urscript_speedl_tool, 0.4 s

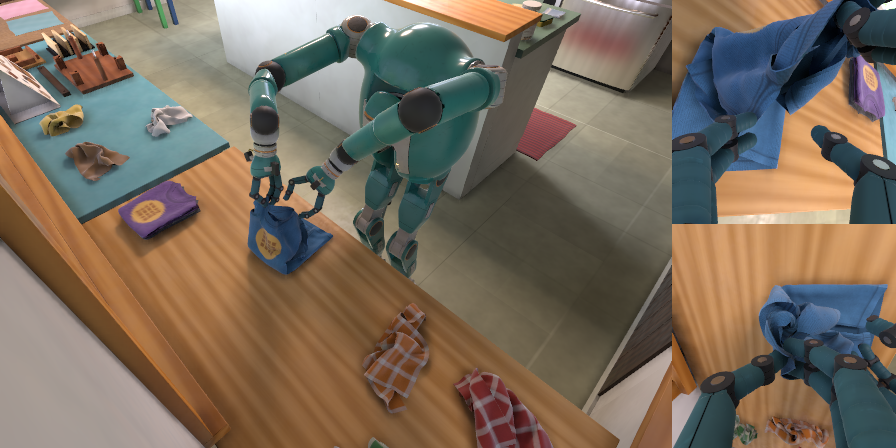R -199 794 794, -8 95 -29, 63 27 72, 0, tips 0 -5 142, 12 8 145, -12 7 144. L -125 865 854, -69 69 -22, -68 -52 52, 53, tips 0 36 145, 12 -34 146, -12 -35 147. Base. Camera 1761, 0 74 67, 100 0 0

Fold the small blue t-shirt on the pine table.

speedl(in_tool([0.000, 0.000, 0.000, 0.00, 0.00, 0.00]), a=5) # right
rq_move(255) # right
set_thumb([0.000, 0.000, 0.000]) # right
set_index([0.000, 0.000, 0.000]) # right
set_middle([0.000, 0.000, 0.000]) # right
speedl(in_tool([0.025, 0.028, 0.119, -0.09, 0.09, 0.18]), a=5) # left
rq_move(144) # left
set_thumb([0.000, 0.000, 0.000]) # left
set_index([0.000, 0.000, 0.000]) # left
set_middle([0.000, 0.000, 0.000]) # left
set_base([0.000, 0.000, 0.000])
